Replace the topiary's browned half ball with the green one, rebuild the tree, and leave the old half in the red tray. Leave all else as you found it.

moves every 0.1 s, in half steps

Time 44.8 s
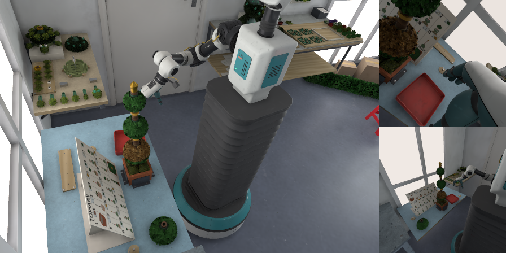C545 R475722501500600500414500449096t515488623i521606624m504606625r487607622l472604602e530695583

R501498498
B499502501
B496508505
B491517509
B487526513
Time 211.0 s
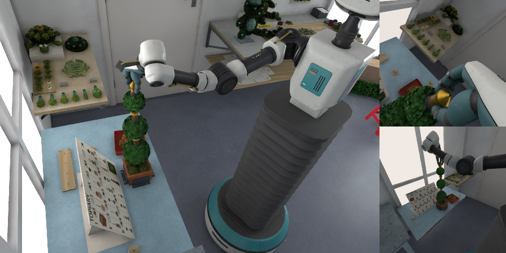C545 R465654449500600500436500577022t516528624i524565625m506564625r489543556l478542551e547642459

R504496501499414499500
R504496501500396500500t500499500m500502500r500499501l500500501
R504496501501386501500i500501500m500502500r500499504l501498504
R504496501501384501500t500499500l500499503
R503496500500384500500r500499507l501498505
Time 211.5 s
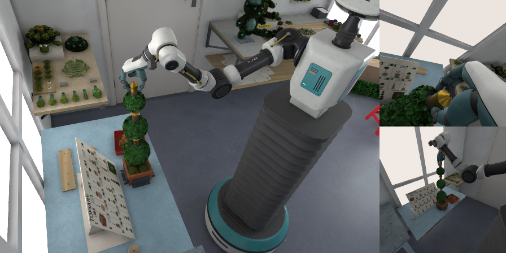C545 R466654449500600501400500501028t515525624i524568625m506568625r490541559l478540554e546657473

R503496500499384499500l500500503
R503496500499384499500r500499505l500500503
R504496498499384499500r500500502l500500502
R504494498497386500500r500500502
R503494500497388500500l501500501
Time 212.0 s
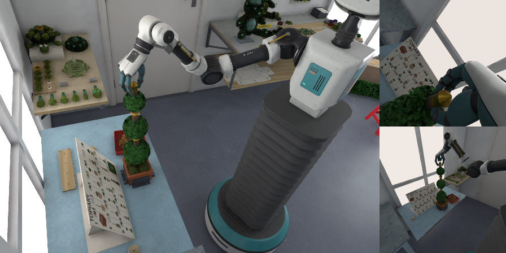C545 R466654449500600501444501417029t515525624i524568625m506569625r490540566l478540558e539651489

R504494501497416500500l501500501
R506496500499456499500
Rl500499501
R506496500
hold
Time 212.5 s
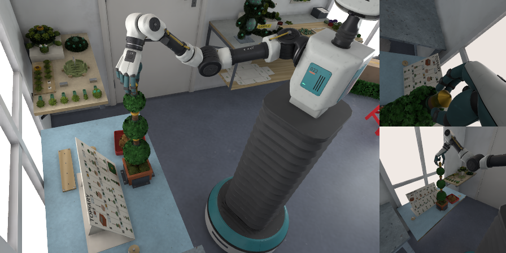C545 R466654449500600500480500402029t515525624i524568625m506569625r490540566l478539560e536642488

Rt500504501i499494500m500496501
Rl501500500
R503498500500504500500t500504500i500495500m500495500
R503496500500510500500i500499499m500499499
R506496500500522500500t501512497i499494498m500495498r500500498l500500498
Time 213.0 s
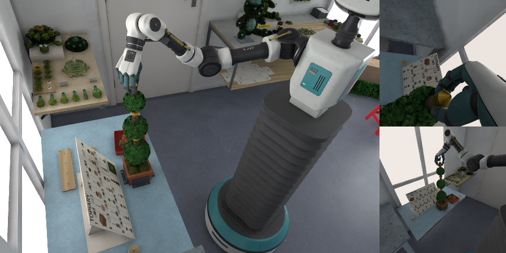C545 R465654449500600500478500402022t515527625i524564626m506564626r490540566l479539560e536643489

R504496501500546500500t502520494i498490497m500492497r500500497
R504496501500568500500t502523492i498488496m500490496l501500497
R503496500500584500500r500500497l501501497
R504496498501594501500t503520494m499490496r500500497
R504496498501596501500t504521493i498488497m499489496r500500497l501500498
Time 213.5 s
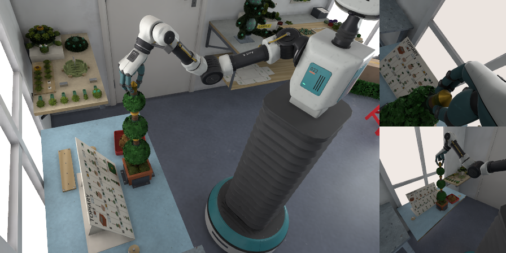C545 R465654449501600500427500431018t514530624i524562625m506564625r490540562l479540556e540654488

R504496498500598500500t505523492i498488496m499488495r500500497l500500498
R503496500500596500500t505524491i498487496l500500498
R503496500500590500500t504522493i498489496m500490496r500501497l500501498
R506496500501556501500t504519494i498490497m500491497l500501498
R506496500503522500500t504518494m500492497r500501498
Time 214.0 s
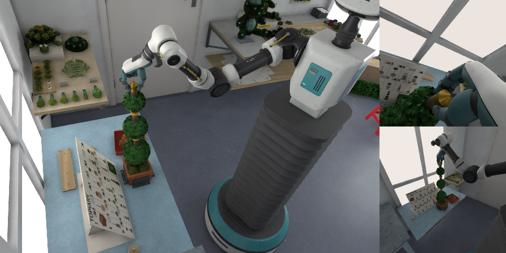C545 R466654449500600499400500497018t514530624i523562625m506563625r490541558l479540552e546657474

Rt504514496i499493498m500494498r500501498l500501499
Rt503510497i499494498m500496498l500501499
R503496500500500500500t503509497r500501499
Rt502507499i499496499m500497499
R503496500500498500500t501503500i500499500m500499500
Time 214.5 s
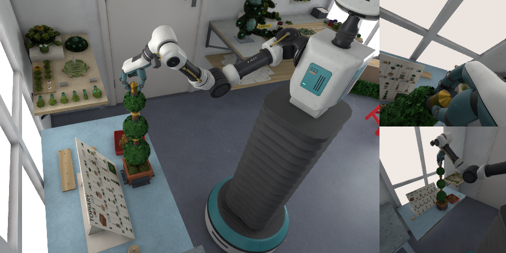C545 R466654449500600500400500499019t515529624i523562625m506563625r490542556l478542551e546657474

R503490500500496500500t500499500i500501500m500501500r500499500
R504468501t500498500i500503500m500503500
R504444501t500496500i500505500m500505500
R503432500t500485499i500518499m500517499r500499502l500499501
R504438498t500483499i500519499m500516500r500499506l501498505
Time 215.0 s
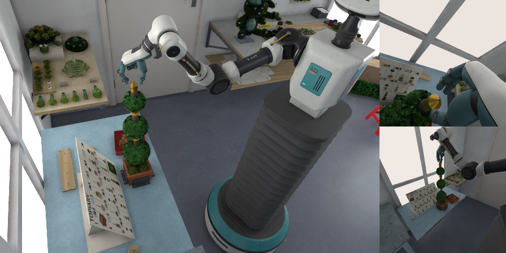C545 R465644449500600500400500497043t515518624i524576625m506576625r490540558l478541552e544651472

R504462498t500490500i500511500m500510500l500499504
Ri500502500l500499503
R504496501t500501500i500498500r500500502l500499504
Rr500500502l501499504
Rr500500502
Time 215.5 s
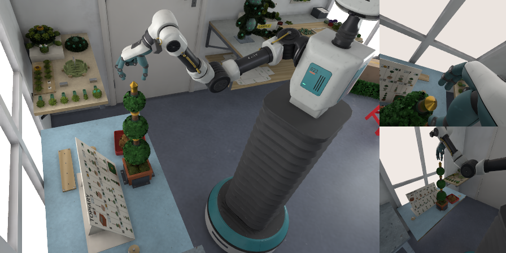C545 R466642449500600500400500497055t515512624i524581625m506582625r490540564l479539559e543648470

Ri499501500m500499500
Rt500495501i498507501m499490497
Rt500486501i495516501m499471480r500500501
Rt501480500i494520499m500466461
R503496500t501482498i494515497m501477457r500500501
Rm501491472
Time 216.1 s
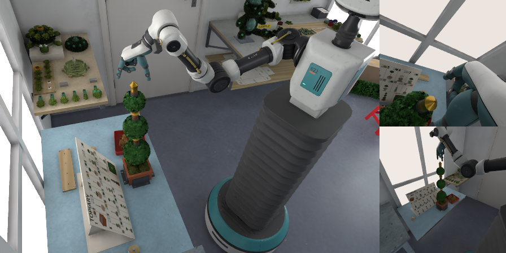C545 R466642449500600500400500497065t515495625i518601625m505548594r490540565l479539559e543648470

hold
Rm500499496
hold
R499496513497496500500t500511501i500489500
R492496539494490500500
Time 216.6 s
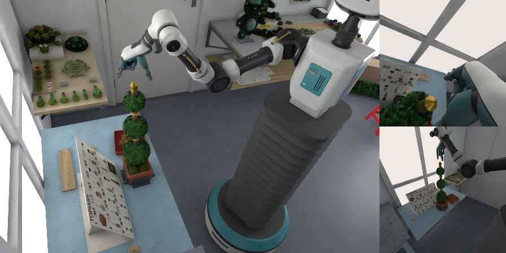C545 R465642450500600499400500496065t516491624i515599626m506543574r490540565l479539559e543648471

R482502570490486499500t500514501i500490500
R473510597484482496500t499512500i499490500
R472528607479480494500t499512500i499495500
R476550600473480494500t500505500i500497500
R482572581473482494500t500504500i500497500
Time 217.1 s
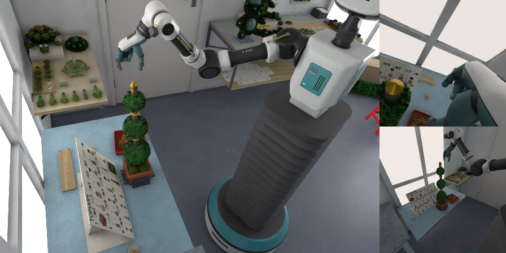C545 R459648471505599486402502482039t515510625i515584626m506543574r490540565l479539559e538652502

R490590561471486493500t500503500
R496602540471490493500t500514499i501485499m500500498r500500498l500500499
R500612524471494493500t500504500i500496500m500501500r499500500l500500501
R502614513471496493500t500498500i500503500m500500501r500500501l500500501
R504616504473498491500m500500501
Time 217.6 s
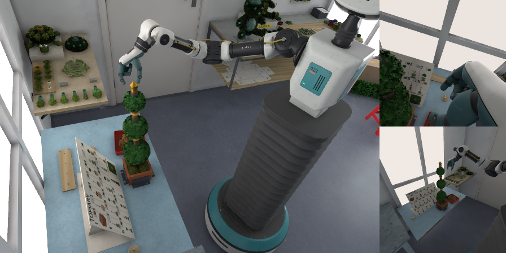C545 R457673480513592464404503472029t515516624i515577626m506544574r490540565l479539560e546656531

R507616498474498493500t500496500
R508616491474500493500
R511618485473502494500
R513616477471502493500
R514612473470502494500
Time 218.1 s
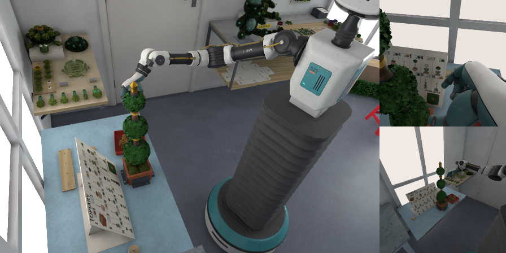C545 R459702477519580444404503472035t515513624i515581626m506544574r490540566l479539560e552664533

R516608465469504493500
R517598461466506493500
R518580457463506493500
R517554461467506494500
R514528470474506495500
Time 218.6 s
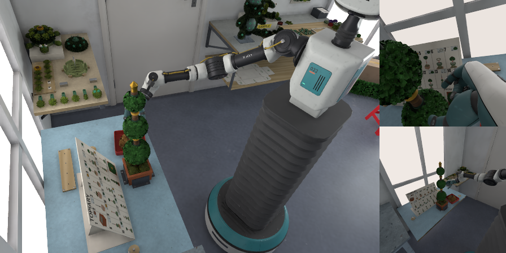C545 R462725467521559422403501475035t515513624i515581626m506544574r490540566l479539560e552671520

R509508481484504499500
hold
hold
R506494500500500500500
hold
R506494497t500506500i500495500
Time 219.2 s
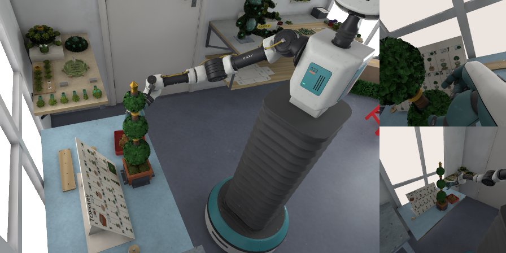C545 R463726464520553417403500477034t515513624i515581626m506544574r490540566l479539560e551671518

R508498483
R513502466t500506500i500495500
R517504453t500504500i500494500
R518504446t500504500i500494500
R518502448t500504500i500494500
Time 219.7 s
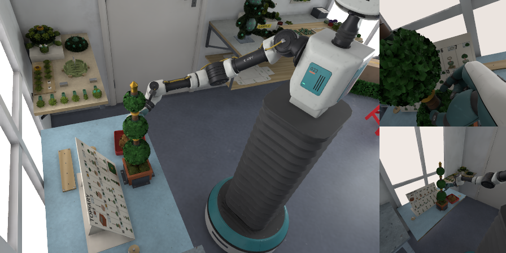C545 R465728455520553418403500476022t515521625i515572626m506543574r490540566l479539560e553674515

R517502453t500504500i500494500
R513498466t500504500i500493500
R510496474t500504500i500496500
R507496487t500505500i500499499
R507496493t500505500
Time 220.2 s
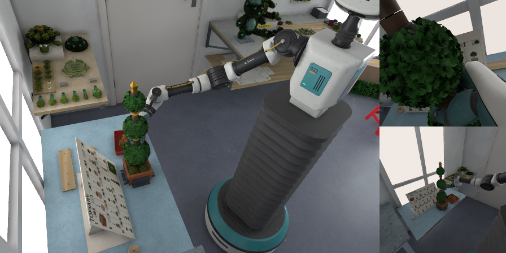C545 R467729448520553418403500477012t515527625i515566625m506543574r490540566l479539560e555677512

R504494496t500505500
Rt500505500
R504496498t500505500i500501500
R504496498t500505500
Rt500505500
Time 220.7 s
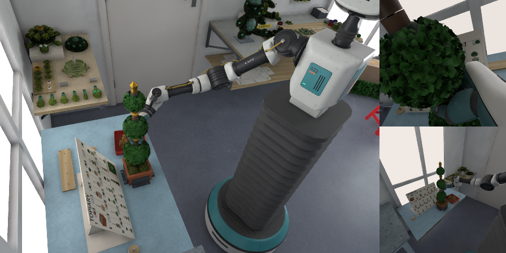C545 R467729447520553418403500476006t516535625i515567625m506543574r490540566l479539560e555677511

R504494498t500505500i500501501
R506494497t500504498i500497499
Rt502519492i503481494m500500498r500500498l500500498
R504494496t505535481i506466484m500500497r500500497l501500497
R503494494t507544471i508460475m500500497
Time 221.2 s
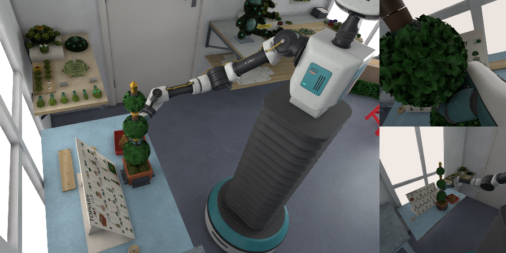C545 R467729447520553418403500476000t516541622i516559623m506544571r490540564l479539558e555678511

R504492493t506542472i507463477m500500497r500500497l501501497
R504492496500504500500i507466479m500500497r500500497
R503492497501518499500i506468480m500500498l500500498
R503492497503532500500t505539473m500500498r500500497l500500498
R504492498501540501500
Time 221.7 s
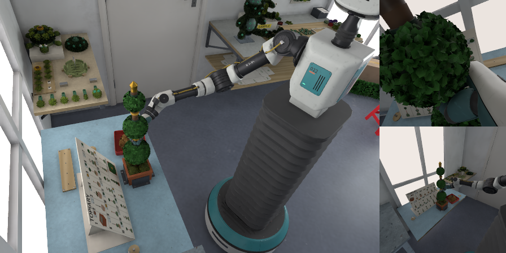C545 R467729446509553416400501490000t517543622i518555621m506547566r491540560l479540554e560682513

R503492497500540503500m500499498r500501497l500501498
R501490499500538503500
R501490499501536501500
R500490500500536500500t505538474i505470481r499501499l500501498
R500490500501534501500
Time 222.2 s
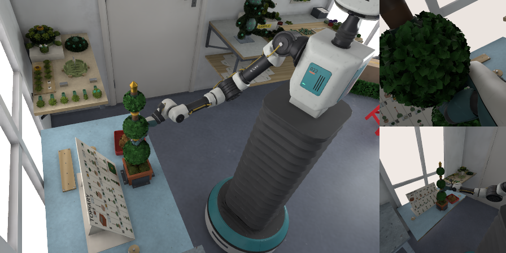C545 R466729445483553417402501521000t517544621i518554621m506548565r490541557l479541552e572691511

R501490501501532501500
R501490501501530501500i505471482r500501499
R501490501501530501500
R501490501501532501500
R501490501501532501500
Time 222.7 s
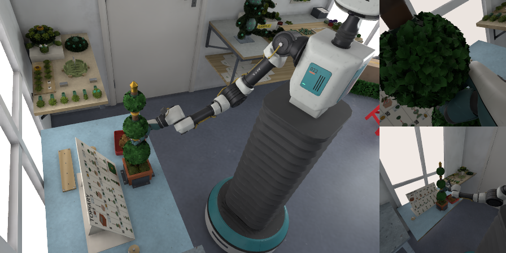C545 R465729445463553424410501545000t516543621i518553621m506549565r490542556l478541551e578695504

R503490500501532501500
R503490500501532501500
R503490500503532500500
R501490501503530500500
R503490500503530500500t507539474i505473484r500501500
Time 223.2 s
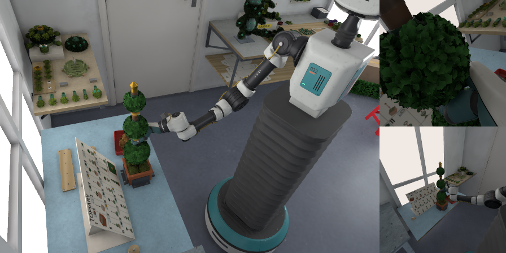C545 R464729446445553435424501565000t516542621i518552620m506549565r490542556l478541551e579695499

R504490501501532501500
R504488501501534501500
R503490500503534500500
R503490500503532500500
R503490500503528500500
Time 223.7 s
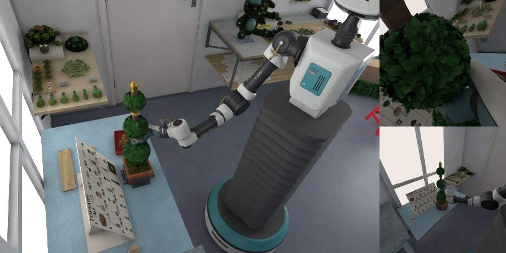C545 R463729446431552451442501582000t516542621i518552621m506549565r490543556l478541551e579694490

R503490500503520500500
hold
hold
R507490501501502499500t506537477i504477486m500498500
R509488502501500499500t503518492i502489495m500499500
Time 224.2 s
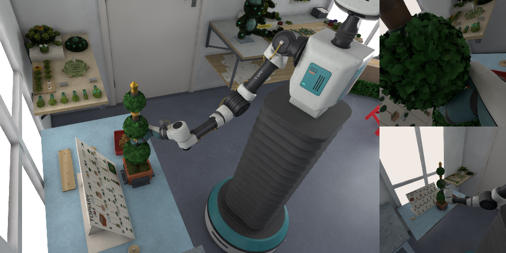C545 R463729447429552453446501584000t516542622i518552621m506549565r490543556l478541551e578694488

R510490504503502500500t500499500i500500501m500500501
R512490505503506500500t500497500i499502500
R514490505t500496500i499502500
R516494506t500483501i499514501m500498503r500498502l500499502
R519498509t500466501i499532502m500495506r500499504l500498505
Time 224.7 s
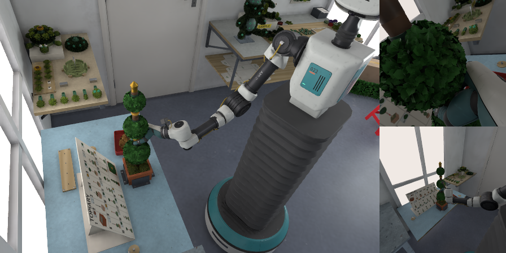C545 R464727447427552455448500585013t516529623i517566624m506548568r490542557l478541552e579694488

R520502511t500467501i499539500m500496505r500497505l500499504
R523504513t500482500i499521500m500497505r500499506
R529498516t499495500i499502500l500500502
R542496525i499494501r500501503
R554488530r500500502l500500502
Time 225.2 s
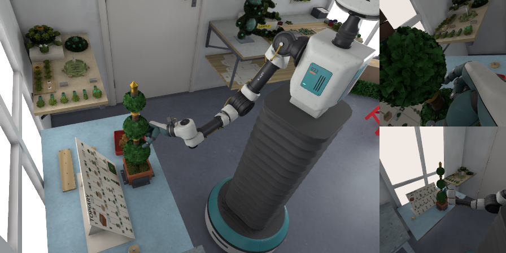C545 R472728452428553456448500585048t515504624i515590625m506544574r490541564l478540557e585697493

R561484534
R561482534l501500502
R551486531r500500501l501499502
R541488524l500500501
R541488524l500500501
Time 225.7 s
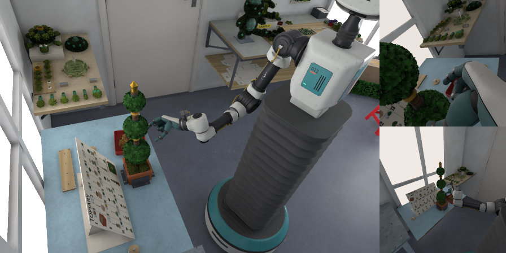C545 R484724460428553456448500585048t515504624i515590625m506544574r490540566l478539559e596701504

R546486526
R552486529
R555484532
R555484532
R552486529
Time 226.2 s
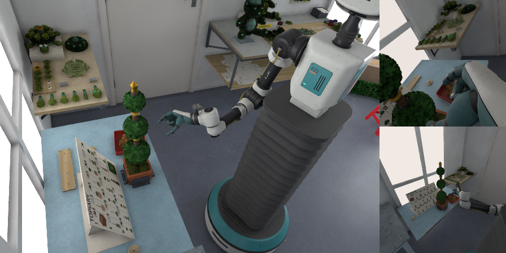C545 R497721467428553456448500585048t515504624i515590625m506544574r490540566l479539560e607702513

R535490518
hold
hold
hold
hold
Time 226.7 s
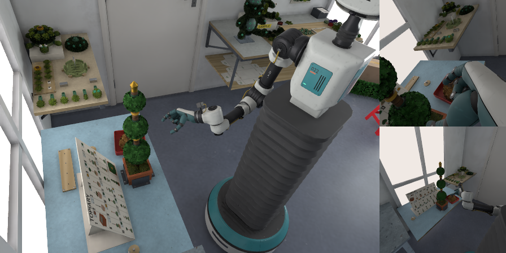C545 R500721469428553456448500585048t515504624i515590625m506544574r490540566l479539560e611702517

hold
R497498497
R497500497
hold
hold
hold
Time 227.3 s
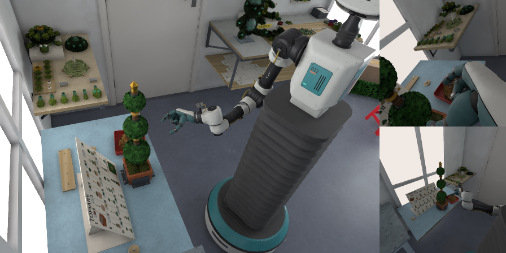C545 R499721469428553456448500585048t515504624i515590625m506544574r490540566l479539560e610702516

hold
hold
hold
hold
hold
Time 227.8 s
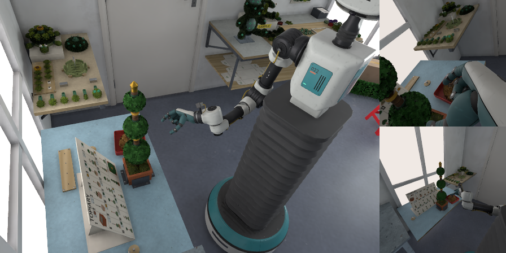C545 R499721469428553456448500585048t515504624i515590625m506544574r490540566l479539560e610702516

done
